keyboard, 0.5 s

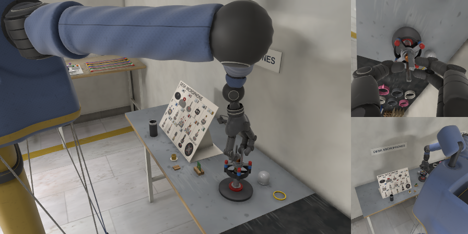R 237 621 885, 16 98 -7, 72 -7 69, 20, tips 0 -23 158, 15 21 161, -15 20 159. Base. Camera 797, -1 45 89, 100 3 0

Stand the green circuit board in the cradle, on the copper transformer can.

> a23 r54 w18 i1 q28 j2 x3 thumb 0 1 0 index 0 -2 -1 middle 0 0 1
